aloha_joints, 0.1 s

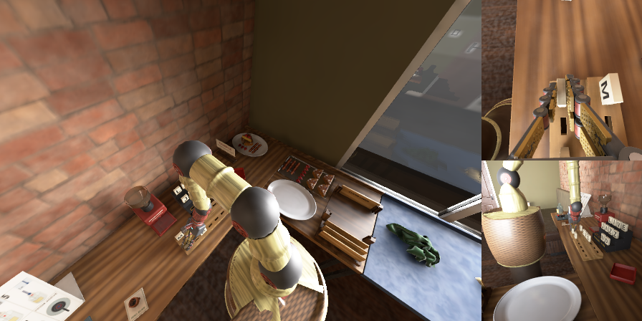R joints -12 30 46 101 86 36 5, 396 246 61, -12 58 -81, 98 21 0, 13. Torso joints 416. Base. Camera 41 147 1044, 52 -39 -76, -60 -80 0
[-0.208, 0.516, 0.803, 1.763, 1.498, 0.635, 0.086, 0.10, 0.416, 0.000, 0.000, 0.000]

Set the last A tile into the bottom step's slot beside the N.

[-0.207, 0.512, 0.801, 1.768, 1.494, 0.636, 0.089, 0.00, 0.416, 0.000, 0.000, 0.000]
